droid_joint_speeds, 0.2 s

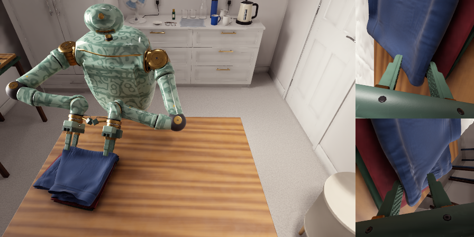R joints 86 32 -105 129 54 -110 49, 488 -94 76, 74 2 -67, 67 2 74, 42. L joints 55 30 -74 128 46 -122 31, 483 91 73, 74 0 -67, -67 -4 -74, 42. Torso joints 255. Base. Camera 1104 541 866, -75 -15 -64, -20 98 0

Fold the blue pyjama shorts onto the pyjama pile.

[0.04, 0.00, 0.08, 0.23, 0.26, -0.32, 0.18, 0.62, 0.00, -0.03, 0.06, 0.23, 0.27, -0.41, 0.22, 0.62, 0.001, 0.000, 0.000, 0.00]
